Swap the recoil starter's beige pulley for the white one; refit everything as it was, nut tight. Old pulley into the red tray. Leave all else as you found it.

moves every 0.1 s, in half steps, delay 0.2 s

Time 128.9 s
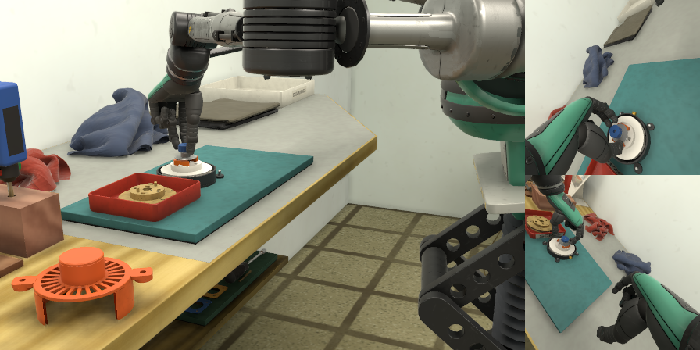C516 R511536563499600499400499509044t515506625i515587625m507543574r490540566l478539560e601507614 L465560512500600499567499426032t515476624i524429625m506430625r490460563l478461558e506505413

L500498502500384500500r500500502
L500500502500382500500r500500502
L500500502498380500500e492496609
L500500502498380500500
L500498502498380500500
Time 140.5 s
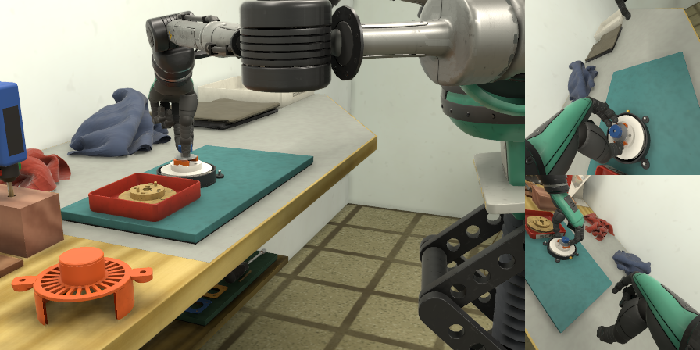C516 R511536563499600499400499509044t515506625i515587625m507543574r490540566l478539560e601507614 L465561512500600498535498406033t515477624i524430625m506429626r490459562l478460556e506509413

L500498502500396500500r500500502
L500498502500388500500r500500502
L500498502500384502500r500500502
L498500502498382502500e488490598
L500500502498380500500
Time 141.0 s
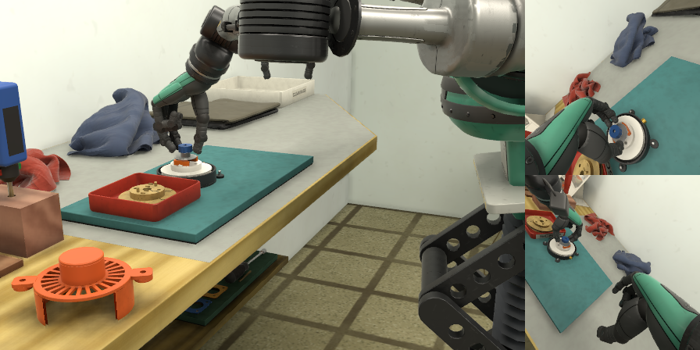C516 R511536563499600499400499509044t515506625i515587625m507543574r490540566l478539560e601507614 L465561512501600500595499468033t515477624i524430625m506429626r490460565l479461559e504504422

L500498502498378500500
L502500500498380500500e507514614
L502502500498380498500e518502615
L502500500498380498500
L502498500498390500500e531510601
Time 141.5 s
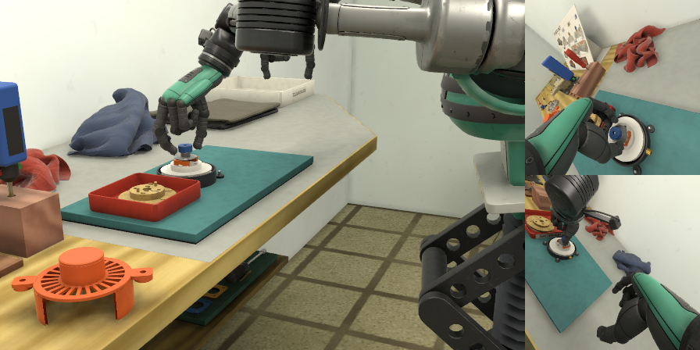C516 R511537563499600499400499509044t515506625i515587625m507543574r490540566l478539560e601507614 L464561513500600501576499565033t515477624i524430625m506429626r490460566l479461559e505505449

L504500499498432500500
L502498498498474500500
hold
hold
Lt500499500m500501500
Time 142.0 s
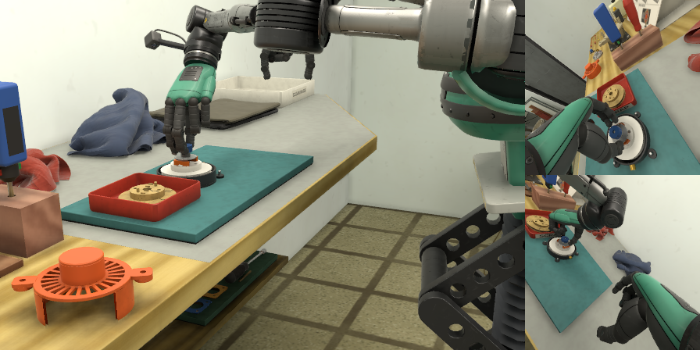C516 R511537563499600499400499509044t515506625i515587625m507543574r490540566l478539560e601507614 L465561513500600500523499597033t515477624i524430625m506429626r490460566l479461559e509507463

Lt500495500i500504500m500506500
hold
L500500500t500495500i500504500m500506499
Lt500496500i500504500m500506499
Lt500496500i500504500m500506500
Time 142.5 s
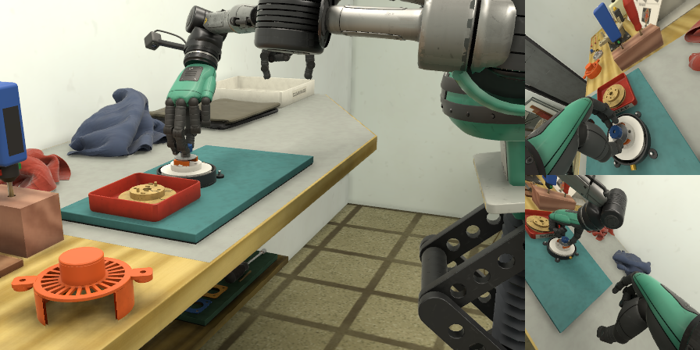C516 R511537563499600499400499509044t515506625i515587625m507543574r490540566l478539560e601507614 L465561513500600500524500597024t515473624i524433625m506434626r490460566l479461559e509507463

L500498500502508500500t500501500i500504500m501500500
L500498502502546500500i500505500m500499499e488470462
L500500500500588500500t500495499i499501500m500504499e481452428
L502502498500612500500t501490498i499503499m499507498r500500498l500500499
L502502498500618500500t501485496i498505498m499509497r500500497l501500497
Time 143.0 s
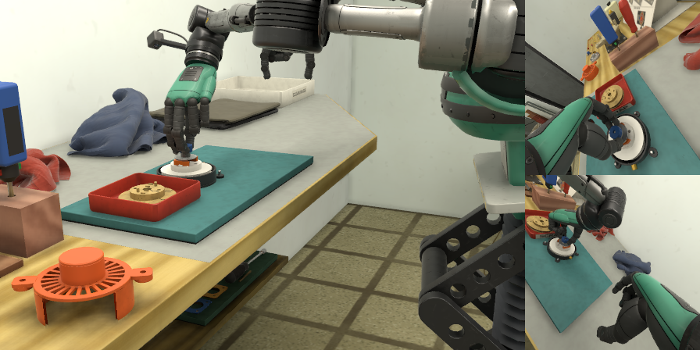C516 R511536563499600499400499509044t515506625i515587625m507543574r490540566l478539560e601507614 L464561513500600501543499590021t515472625i524437626m507435626r490460566l479461559e507502456

L502500498500618500500i499506498
L502500498500618498500r500500497
L502500498500618498500t499487496r500500497l501500497e502496392
L502500498502618500500
L502500498502616500500r500500497
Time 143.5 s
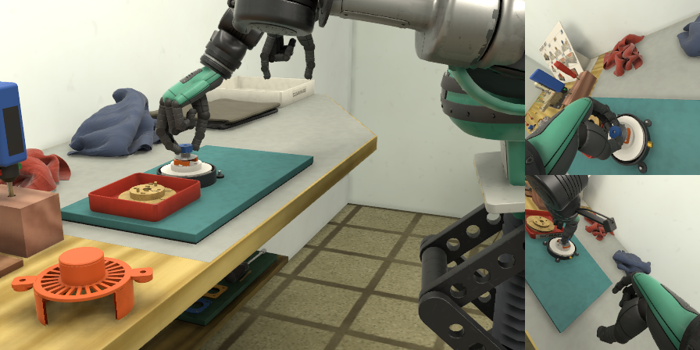C516 R511537563499600499400499509044t515506625i515587625m507543574r490540566l478539560e601507614 L465561513501600500599499510018t516470624i524437625m506437625r490460562l479461556e504498429

L500500498502614498500t498488496r500500497l500500498
L498500498500606498500e509520451
L498498498502596500500
L498500498502590500500m500508497r499499498l500499499
L496498499502590498500
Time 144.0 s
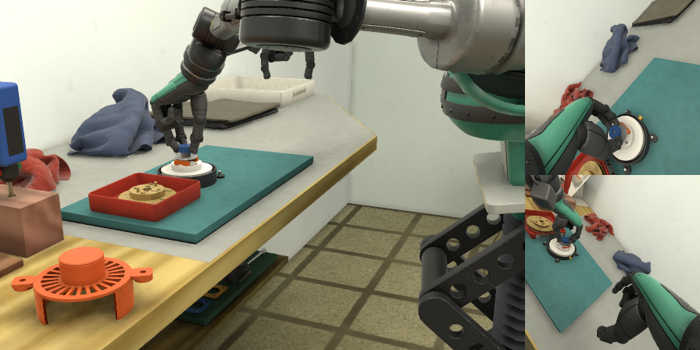C516 R511536563499600499400499509044t515506625i515587625m507543574r490540566l478539560e601507614 L465561512500600498557499418018t515470624i524437625m506437625r491460558l479461553e506502414

L496498499500592498500e490564526
L496500499500598498500r500499499l500499499
L496500499500608498500
L496500499500616498500
L498500500498618498500t498488497r500498499l500499499
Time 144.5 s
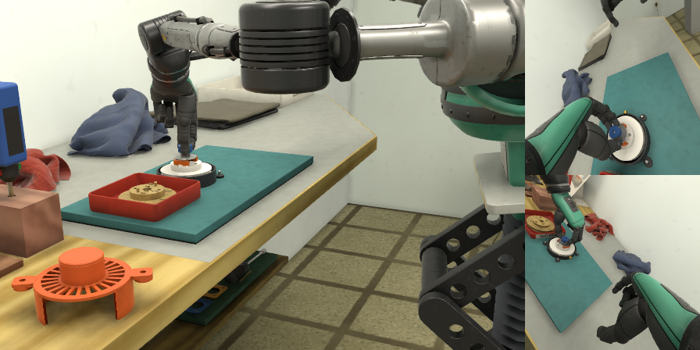C516 R511536563499600499400499509044t515506625i515587625m507543574r490540566l478539560e601507614 L465561512499600499487499401018t516470624i524437625m506437625r490459557l478459552e504515422

L500500500498588498500
L500498500500542498500
L500498500500510498500
hold
L500500500t497488496
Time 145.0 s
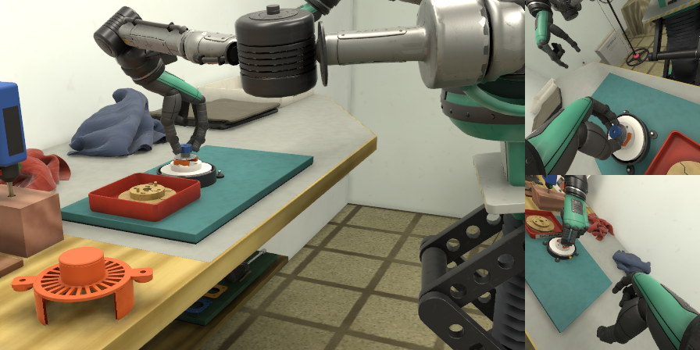C516 R511537563499600499400499509044t515506625i515587625m507543574r490540566l478539560e601507614 L465561512499600500426499433018t516470624i524437625m506437625r490457556l478458550e504516441

Lt498492498i499504499m500505498
L500498500t500498500i500501500m500501500
Lt500501500i500499500m500499500
L498500500t500501500i500498500m500499500
L500500500498486500500t500502500i500498500m500498500
L500500500498446500500t500503500i500498500m500498500e500502428
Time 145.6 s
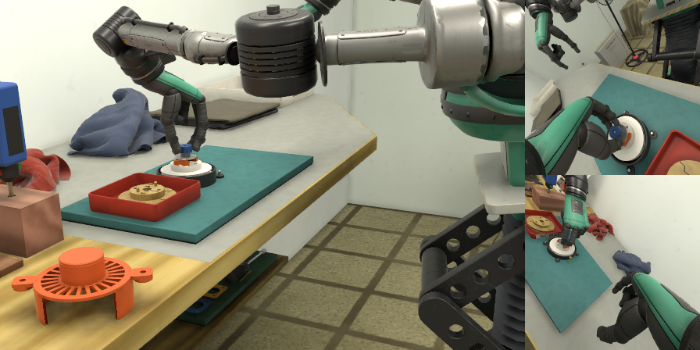C516 R511536563499600499400499509044t515506625i515587625m507543574r490540566l478539560e601507614 L465561512499600500426499432021t516471625i524436626m506435626r490457556l478458550e504516442

L500500500500406500500t500505500i500495500m500495500r500501502l500501501
L503500497502384500500r500503503l501502505
L504498499502382500500r500502506l500501504e513480394
L504498501502392500500r500501504l501502504
L503498503502400500500r500500503l500501504
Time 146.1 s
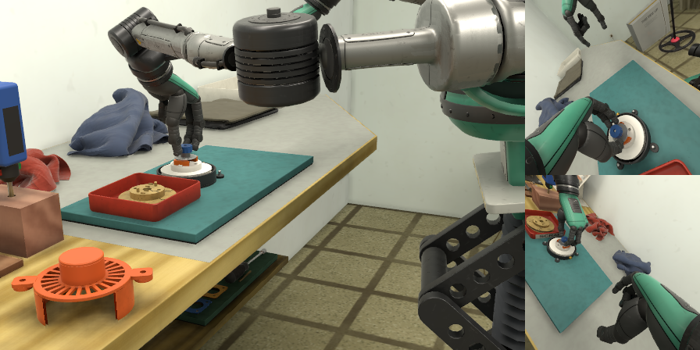C516 R511536563499600499400499509044t515506625i515587625m507543574r490540566l478539560e601507614 L464561512500600498492498400031t516476625i524430625m506430626r490459559l478460554e505515419

L503500503502404500500r500500502l501501504
L502498502502406500500t499500500r500500502l500500504
L502498502500404500500r500500502l501500502
L500500502500396498500r500500502
L500500502500388500500r500500502
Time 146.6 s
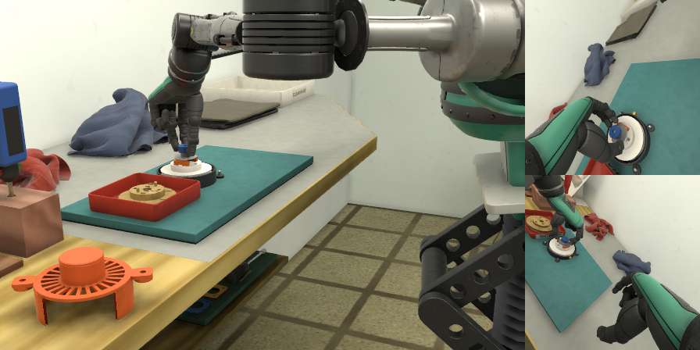C516 R511536563499600499400499509044t515506625i515587625m507543574r490540566l478539560e601507614 L465561512500600499569499428032t515477624i524430626m506430626r490459563l478461559e506506414

L500500502500384500500r500500502e487486579
L498498502498380502500
L498498502498380500500
L500500500498380500500e500508613
L502500500498380500500
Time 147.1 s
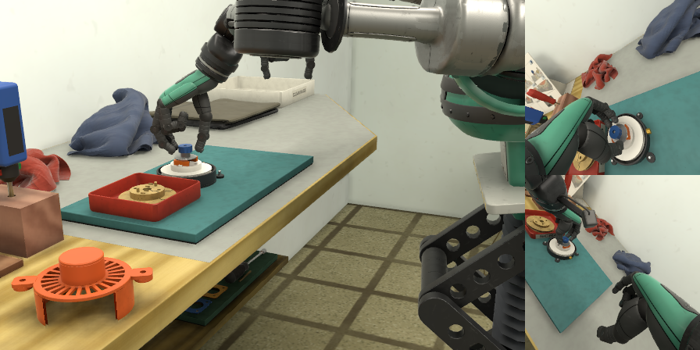C516 R511536563499600499400499509044t515506625i515587625m507543574r490540566l478539560e601507614 L464561513501600501600499509032t515477624i524430626m506430626r490460566l479461559e503505433

L502500500496380499500e518508613
L502502500498380498500e526506612
L502500500498390498500e533500602
L504500499498430500500
hold
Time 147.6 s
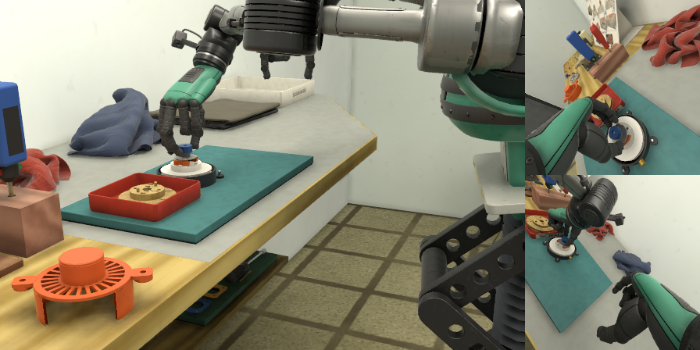C516 R511536563499600499400499509044t515506625i515587625m507543574r490540566l478539560e601507614 L464561513500600501535499594032t515477624i524430626m506430626r490460566l479461559e508506460

hold
hold
Lt500499500i500501500m501502499
Lt500494500i500506500m501506499
hold
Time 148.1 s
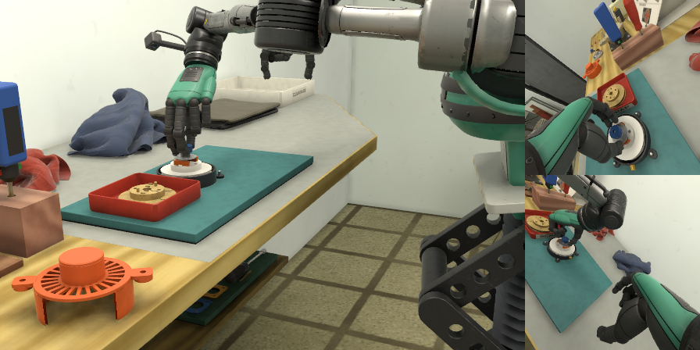C516 R511536563499600499400499509044t515506625i515587625m507543574r490540566l478539560e601507614 L465561513500600500524500597031t515476624i524430625m506430626r490460566l479461559e509507463

L500500500t500495500i500506500m500505500
Lt500495500i500506500m500502500
L500498500t501500500i500506500m500499500
L500498500500506500500t501497499i499502499m500502499
L500500502502540500500t501492497i499503498m499504498r500500498l500500498e489474467
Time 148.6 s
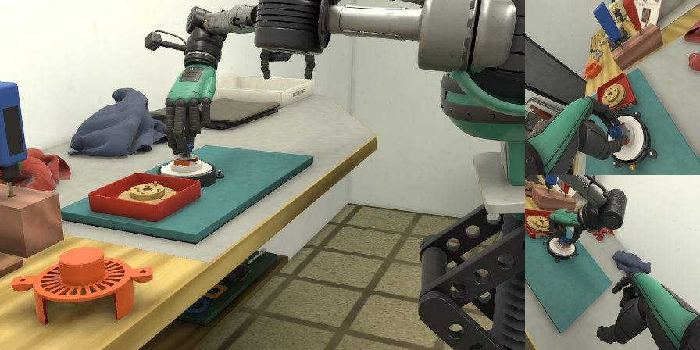C516 R511536563499600499400499509044t515506625i515587625m507543574r490540566l478539560e601507614 L465561513500600500524500597020t515471625i525437626m507435625r490460566l479461559e509507463

L500500502502580500500t501490497i499504498m499505498r500500497
L500500498500602500500l501500497e480454416
L500500498500606498500t501491498i499505499m500505499r500500497
L500500498500606498500t501489498i499506499r500500497l501499497
L500498498500606500500t501488497i499506498m500505499
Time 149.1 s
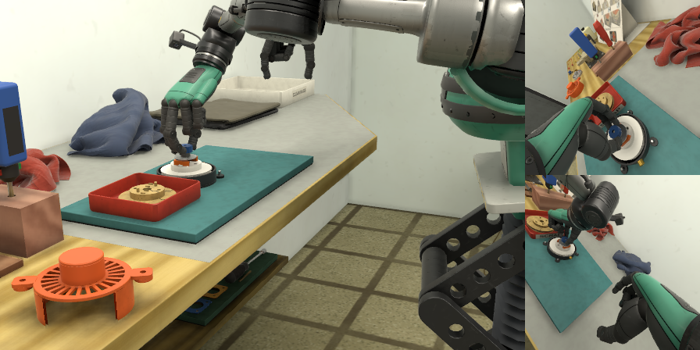C516 R511536563499600499400499509044t515506625i515587625m507543574r490540566l478539560e601507614 L465561513500600501571500571019t515470624i524437625m506436625r490460563l479461557e506499448

L502500498500604500500r500500497l500500498
L502500498502604500500t500488496m500505498l500500498
L500500498502606498500r499499497l500500498
L500498498502606498500e510512418
L500498498500604500500
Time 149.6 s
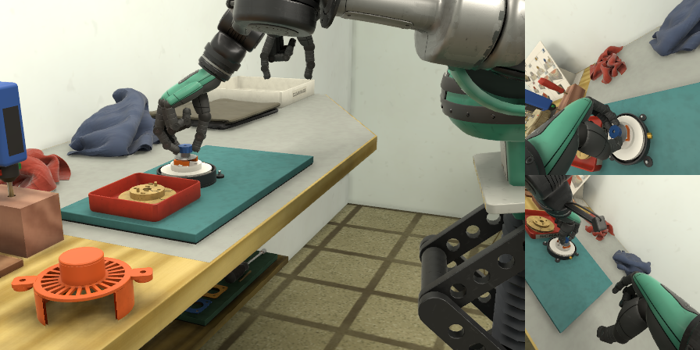C516 R511537563499600499400499509044t515506625i515587625m507543574r490540566l478539560e601507614 L465561513501600499597499477018t515469624i524437625m506436625r490460559l479460553e505499424

L500498498502600500500t500489497r500499498l500499499
L498498498502596498500
L498498498502594498500
L496498499500594498500r500498499l500499499
L496498499500594498500
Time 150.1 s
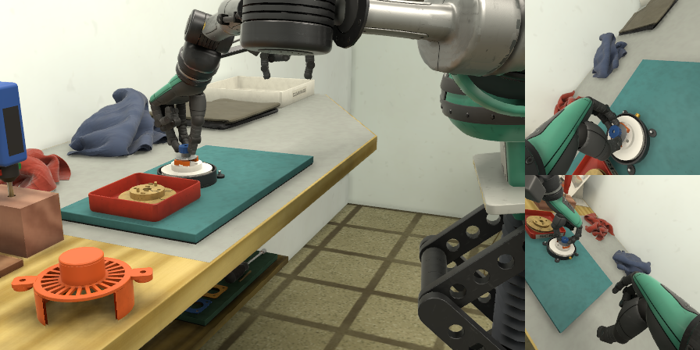C516 R511536563499600499400499509044t515506625i515587625m507543574r490540566l478539560e601507614 L465561512500600498552499414018t515470624i524437625m506436625r490458556l479459552e506505413

L498498500502578498500e490532535
L500498500502544498500
hold
hold
hold
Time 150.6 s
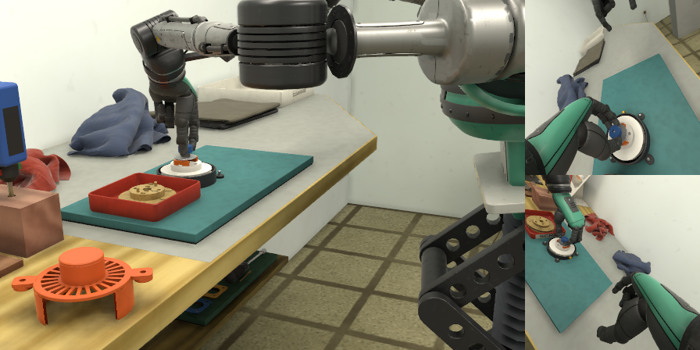C516 R511536563499600499400499509044t515506625i515587625m507543574r490540566l478539560e601507614 L465561512500600499494499400018t515470624i524437625m506436625r490457556l478458551e505511418

L500500500500500500500t500491498i499505499m500504499
Lt500497499i500502499m500502499
Lt500501500i500499500m500499500
L500498500500494500500t500501500
L500498500500464500500t500501500i500498500m500498500
L500498500500430500500t500502500i500497500m500497500
L502498500500412500500t500504500i500494500m500495500r500501501l500500501
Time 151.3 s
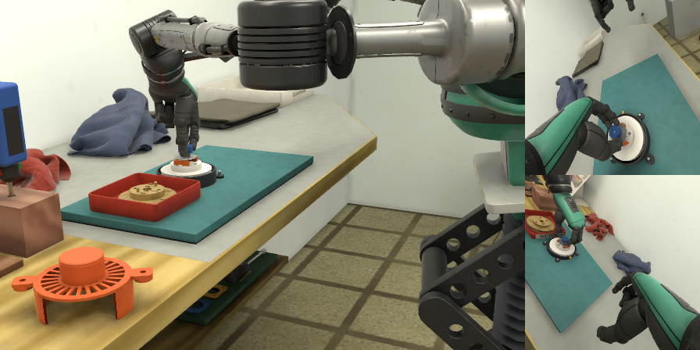C516 R511537563499600499400499509044t515506625i515587625m507543574r490540566l478539560e601507614 L465561512500600499497499400021t515472624i524436625m506435625r490457556l478458551e505510417

L502500500500408500500t500504500i499494500r500502504l500501504e506448491
L502500500500406500500i499496500l500501503e501468506
L502498502500402500500r500502506l501502505
L500498502500396500500r500500504l500500503
L498498502500392500500r500500504l500500503
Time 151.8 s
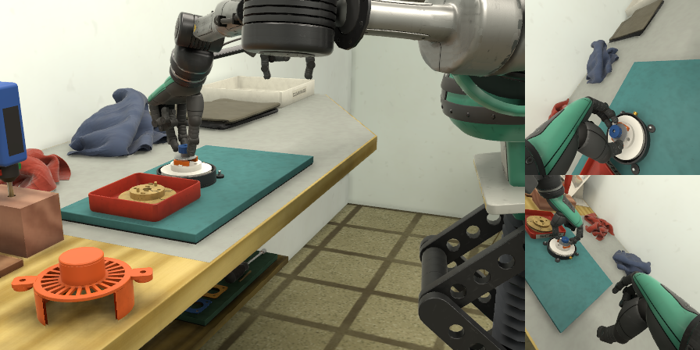C516 R511537563499600499400499509044t515506625i515587625m507543574r490540566l478539560e601507614 L465561512501600499567499426031t515476624i523429625m506430625r490459559l478459554e506502415

L500500502500404502500r500500503l500500502
L500498502500440502500
Lr500500502
Lr500500501l501500501
hold
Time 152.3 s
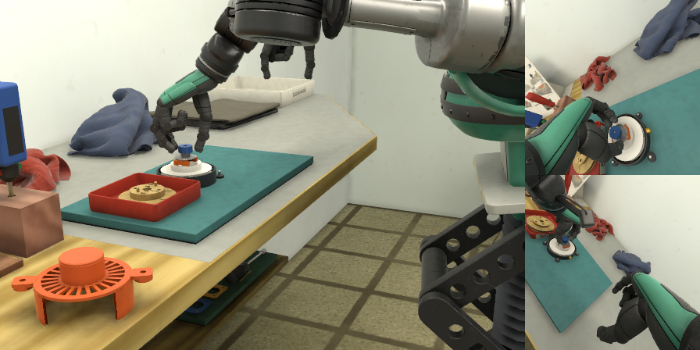C516 R511537564499600499400499509044t515506625i515587625m507543574r490540566l478539560e601507614 L465561513500600500599500488032t515476624i523429625m506430625r490459565l478460558e504500426

hold
Ll500501501
L502500500
L502500500
L502500500
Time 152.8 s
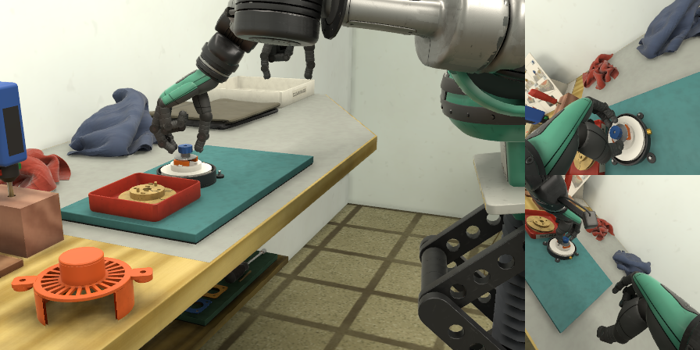C516 R511537563499600499400499509044t515506625i515587625m507543574r490540566l478539560e601507614 L465561513500600500599500489032t515476624i523429625m506430625r490459566l479461560e504500426

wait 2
Lt500497500i500503500m500503500
L502502500t500496500i500504500m500504500
Lt500496500i500504500m500504500
Lt500496500i500504500m500505500
Lt500496500i500504500m500505500
Li500504500m500499500
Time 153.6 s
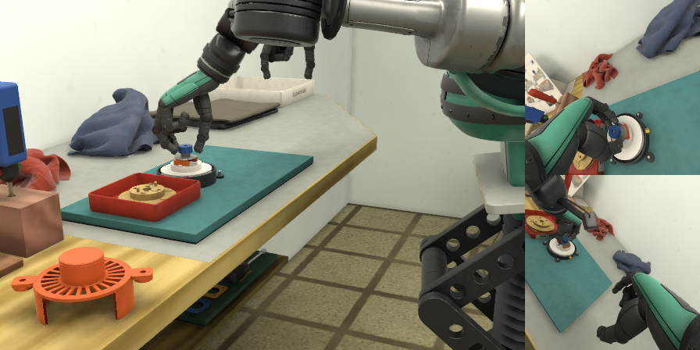C516 R511536563499600499400499509044t515506625i515587625m507543574r490540566l478539560e601507614 L465561513500600500599500489023t515472624i523434625m506434625r490459566l479461560e504501426

L500498500500514500500t500501500i500505500
L500500498500554500500t500498499i500501499m500503499e507498459
L500500498500592500500t501487496i499506498m500509497r500500499l500499498
L503500497500606500500t502478493i499509497m500513496r500500497l501500497
L501500496502602500500t502473490i498513496m499514495l501499497e508512457
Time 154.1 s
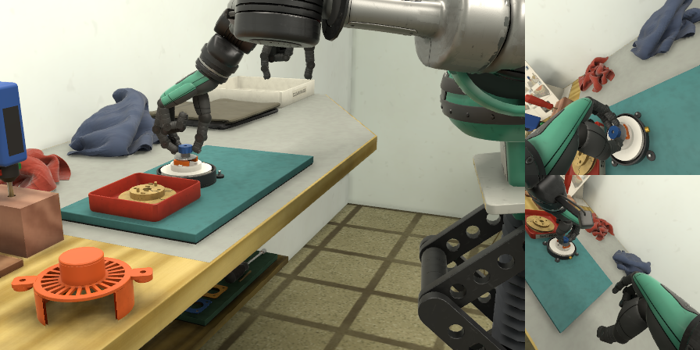C516 R511536563499600499400499509044t515506625i515587625m507543574r490540566l478539560e601507614 L465561513500600499594499466020t515471624i524437625m506435625r490459566l479461560e505501419

L498498498502584500500m499514494r500500497l501499497
L498498500502562500500r500500497
L498498500500550498500l500500498
L498498500500546498500t499474490r500500497l500500498
L500498500500546500500
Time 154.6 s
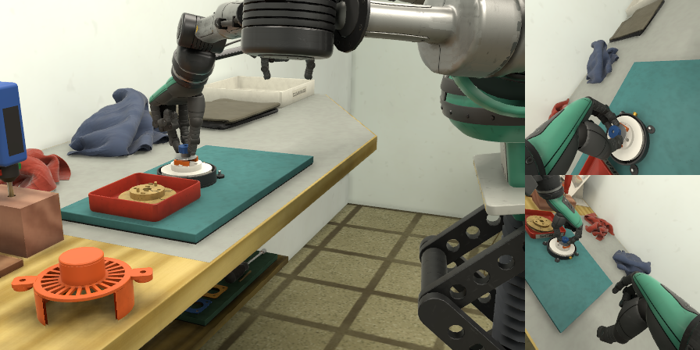C516 R511536563499600499400499509044t515506625i515587625m507543574r490540566l478539560e601508614 L465561512500600499548499412016t518468624i523438625m506437625r490459561l479460555e506505413

L500498500502546500500t497475490m500512495r500499497l500499498
L500498500502548500500e497518514
L500498500500548500500
L500498500500546500500t496475490r499499498l500499498
L500500500500546500500
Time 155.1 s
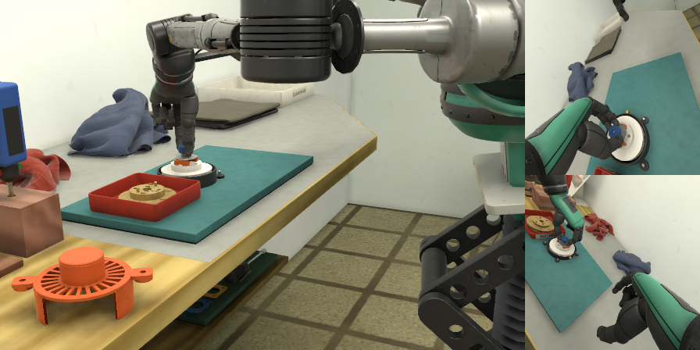C516 R511536563499600499400499509044t515506625i515587625m507543574r490540566l478539560e601507614 L465561512500600500509500400016t519468624i523438625m505437625r491459558l479459553e505510416

L500498500500546500500
L500498500500546500500t493475490r500499499
L500500500500538500500
L500498500500528500500
L500498500500520502500t491475489i499513495
